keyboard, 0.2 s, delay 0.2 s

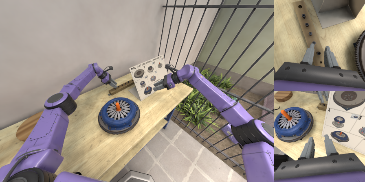R 126 397 468, -74 64 19, 24 0 97, 32. L -187 501 614, 56 82 11, 20 0 -98, 32. Base. Camera 1426, 0 68 73, 100 0 0

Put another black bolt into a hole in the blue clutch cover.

L> f15 s3 x9
